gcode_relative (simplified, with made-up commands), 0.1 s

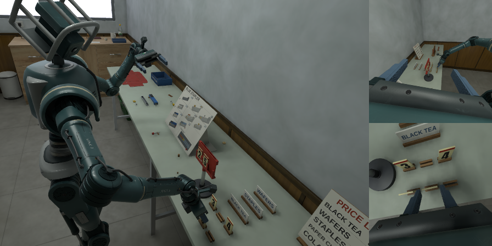R 458 -479 890, 44 1 -90, 0 -100 -1, 47. L 443 97 1312, 19 -96 -18, -96 -15 -25, 110. Base. Camera 90 -999 1658, 38 78 -50, 91 -40 7

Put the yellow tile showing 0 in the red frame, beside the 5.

T1 G91 G1 X0.2 Y0.3 Z-2.6
